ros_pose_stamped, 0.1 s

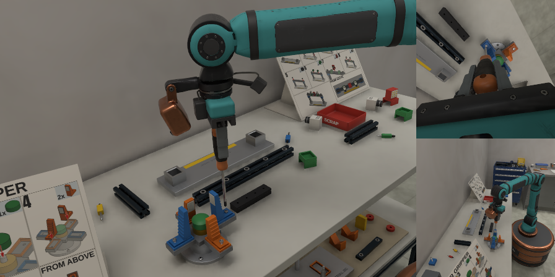R 454 553 230, 0 0 -100, -91 41 0, 31. Camera -116 944 620, 75 -47 -47, -57 -81 -9
pose: {position: {x: 0.4543, y: 0.5532, z: 0.2296}, orientation: {x: 0.542, y: -0.841, z: 0.000, w: 0.002}}
gripper: {position: 0.0315}

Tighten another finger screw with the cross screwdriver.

pose: {position: {x: 0.4798, y: 0.5572, z: 0.2421}, orientation: {x: 0.708, y: -0.706, z: 0.000, w: 0.002}}
gripper: {position: 0.0218}
